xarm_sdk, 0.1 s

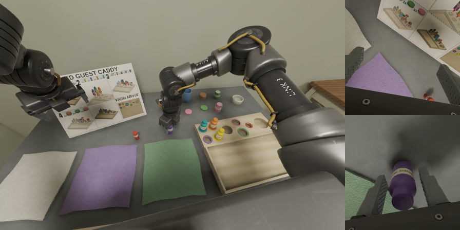R 483 -72 42, 4 3 -100, 68 -73 0, 48. L 482 285 264, 40 28 -87, 57 -82 0, 110. Base. Head -11 49. Camera 127 -15 555, 65 -13 -75, -20 -98 0
right.set_servo_cartesian([482.7, -72.5, 42.5, 179.8, -3.0, 43.1])
right.set_gripper_position(370)
left.set_servo_cartesian([482.1, 284.9, 263.8, -179.9, -29.1, 34.9])
left.set_gripper_position(850)
base.move(0.0, 0.0, 0.0)
head.move(-11.5, 48.7)

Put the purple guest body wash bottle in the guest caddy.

right.set_servo_cartesian([482.6, -72.3, 40.1, 179.7, -3.1, 43.1])
left.set_servo_cartesian([482.0, 284.9, 263.8, -179.9, -29.1, 34.9])
base.move(0.1, 0.0, 0.0)
